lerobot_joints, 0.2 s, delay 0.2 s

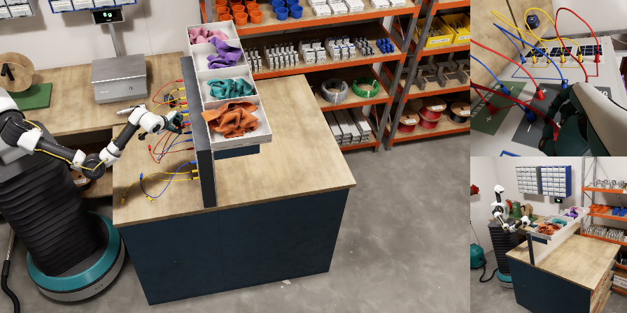R joints 42 38 86 53 -76 -73, 624 -452 263, 59 -34 -73, 51 86 0, 1, tips 17 35 105, 20 57 108, 6 46 62, -10 44 55, -22 42 50. Torso joints 408. Base. Camera -109 -1789 1691, 41 54 -73, 77 -64 -3
{"j1.pos": 41.6, "j2.pos": 38.3, "j3.pos": 86.4, "j4.pos": 53.3, "j5.pos": -76.3, "j6.pos": -73.3, "grip.pos": 1, "thumb_x.pos": 17.3, "thumb_y.pos": 35.4, "thumb_z.pos": 105.4, "index_x.pos": 19.9, "index_y.pos": 57.0, "index_z.pos": 107.7, "middle_x.pos": 6.4, "middle_y.pos": 45.7, "middle_z.pos": 61.9, "ring_x.pos": -9.8, "ring_y.pos": 43.6, "ring_z.pos": 55.5, "little_x.pos": -22.1, "little_y.pos": 42.4, "little_z.pos": 50.3, "t1.pos": 407.7, "forward.pos": 0.0, "left.pos": 0.0, "turn_left.pos": 0.0}

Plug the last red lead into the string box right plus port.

{"j1.pos": 47.3, "j2.pos": 35.5, "j3.pos": 80.3, "j4.pos": 49.0, "j5.pos": -83.5, "j6.pos": -67.1, "grip.pos": 0, "thumb_x.pos": 21.0, "thumb_y.pos": 45.6, "thumb_z.pos": 100.4, "index_x.pos": 20.4, "index_y.pos": 45.8, "index_z.pos": 100.4, "middle_x.pos": 6.4, "middle_y.pos": 45.7, "middle_z.pos": 62.0, "ring_x.pos": -9.9, "ring_y.pos": 43.6, "ring_z.pos": 55.5, "little_x.pos": -22.0, "little_y.pos": 42.4, "little_z.pos": 51.1, "t1.pos": 407.7, "forward.pos": -0.1, "left.pos": -0.1, "turn_left.pos": 0.0}
